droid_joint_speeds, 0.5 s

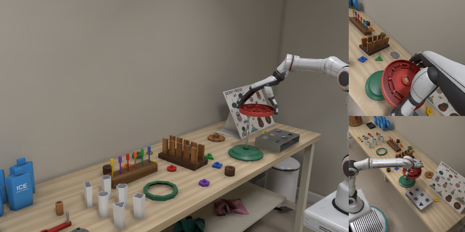R joints 22 12 84 13 76 -75, 651 -93 232, -3 12 -99, 92 40 2, 136, tips 22 -32 166, 30 166 166, 6 165 169, -18 159 168, -40 156 140. Torso joints 320. Base. Camera -436 1401 734, 73 -62 -29, -64 -77 2

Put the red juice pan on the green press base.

[-0.22, -0.04, 0.04, -0.01, 0.13, -0.19, 0.00, -0.001, -0.002, -0.001, 0.000, 0.000, 0.000, 0.000, -0.002, 0.000, 0.000, -0.005, 0.001, 0.000, 0.000, 0.000, 0.000, 0.000, 0.000, 0.000]
